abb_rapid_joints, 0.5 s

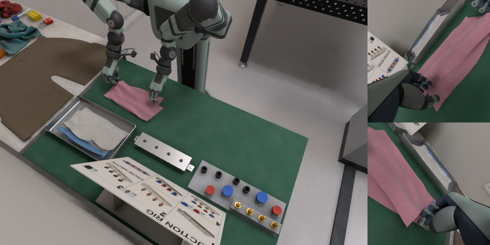R joints 130 26 53 136 61 23 12, 427 -126 27, 0 0 -100, 100 2 0, 0, tips 14 31 105, 18 44 104, 4 42 102, -10 40 98. L joints 135 10 52 141 60 22 32, 395 93 26, 1 0 -100, -100 -1 -1, 27, tips 15 -33 105, 18 -72 106, 4 -72 106, -11 -72 102. Torso joints 620. Base. Camera 869 518 802, -45 -27 -85, -51 86 -1
T_ROB_R: MoveAbsJ [130.3,25.7,52.7,136.0,60.6,22.7,12.5], vmax, fine, tool0;
T_ROB_R: g_MoveTo 0.0;
T_ROB_R: Set_thumb [14.2,30.6,105.0];
T_ROB_R: Set_index [17.8,43.9,104.2];
T_ROB_R: Set_middle [3.8,41.7,101.6];
T_ROB_R: Set_ring [-9.5,40.3,98.1];
T_ROB_L: MoveAbsJ [135.5,10.5,52.4,140.9,59.9,21.6,32.5], vmax, fine, tool0;
T_ROB_L: g_MoveTo 26.6;
T_ROB_L: Set_thumb [14.7,-32.8,104.5];
T_ROB_L: Set_index [17.5,-72.0,105.8];
T_ROB_L: Set_middle [3.7,-71.9,105.6];
T_ROB_L: Set_ring [-10.8,-72.1,101.9];
Set_torso [620.1];
Set_base [0.0,0.0,0.0];

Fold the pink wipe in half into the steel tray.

T_ROB_R: g_MoveTo 0.1;
T_ROB_R: Set_thumb [15.0,34.1,104.4];
T_ROB_R: Set_index [17.3,39.4,102.3];
T_ROB_R: Set_middle [3.9,40.2,100.7];
T_ROB_R: Set_ring [-10.2,40.2,97.6];
T_ROB_L: MoveAbsJ [134.8,9.5,52.3,140.7,59.9,21.7,33.2], vmax, fine, tool0;
T_ROB_L: g_MoveTo 26.7;
T_ROB_L: Set_thumb [14.5,-32.8,105.0];
T_ROB_L: Set_index [17.5,-72.2,105.8];
T_ROB_L: Set_middle [3.7,-71.4,105.4];
T_ROB_L: Set_ring [-10.9,-72.2,101.8];
